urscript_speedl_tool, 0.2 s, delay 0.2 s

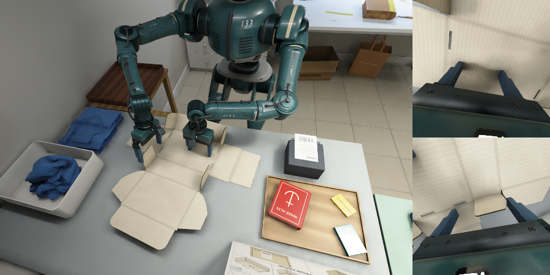R -282 675 471, -10 97 -22, -40 -24 -88, 110. L -90 718 486, -5 99 -11, -92 0 40, 80. Base. Camera 734, -7 79 61, 100 9 0

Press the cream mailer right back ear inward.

speedl(in_tool([0.001, -0.123, -0.101, 0.78, 0.01, -0.03]), a=5) # right
rq_move(1) # right
speedl(in_tool([0.000, 0.000, 0.000, 0.00, 0.00, 0.00]), a=5) # left
rq_move(69) # left
set_base([0.000, 0.000, 0.00])
